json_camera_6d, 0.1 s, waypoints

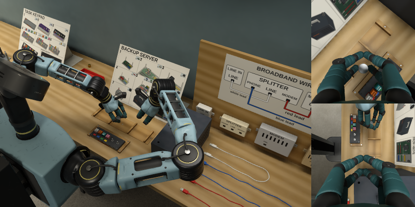R -46 62 1192, -34 54 77, 54 -56 62, 0, tips 19 -6 130, 19 7 130, -19 6 130, -19 -7 130. L -165 62 1371, 42 61 67, 14 69 -71, 0, tips 19 7 130, 19 -6 130, -19 -18 131, -19 19 131. Base. Camera 1872, 0 -73 -69
{"right": {"position": [-0.046, 0.062, 1.192], "rotation": [-0.772, -0.627, 0.099, 0.539, -0.565, 0.625], "gripper": 0.000, "thumb": [0.019, -0.006, 0.130], "index": [0.019, 0.007, 0.130], "middle": [-0.019, 0.006, 0.130], "ring": [-0.019, -0.007, 0.130]}, "left": {"position": [-0.165, 0.062, 1.371], "rotation": [0.899, -0.391, -0.200, 0.140, 0.685, -0.715], "gripper": 0.000, "thumb": [0.019, 0.007, 0.130], "index": [0.019, -0.006, 0.130], "middle": [-0.019, -0.018, 0.131], "ring": [-0.019, 0.019, 0.131]}, "base": [0.000, 0.000, 0.000]}

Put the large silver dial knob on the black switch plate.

{"right": {"position": [-0.045, 0.062, 1.192], "rotation": [-0.773, -0.627, 0.096, 0.538, -0.569, 0.621], "gripper": 0.000, "thumb": [0.019, -0.003, 0.130], "index": [0.019, 0.004, 0.129], "middle": [-0.019, 0.003, 0.129], "ring": [-0.019, -0.004, 0.129]}, "left": {"position": [-0.166, 0.103, 1.317], "rotation": [0.865, -0.119, -0.487, -0.300, 0.655, -0.694], "gripper": 0.000, "thumb": [0.019, 0.005, 0.129], "index": [0.019, -0.002, 0.128], "middle": [-0.019, -0.012, 0.129], "ring": [-0.019, 0.013, 0.129]}, "base": [0.000, 0.001, 0.000]}
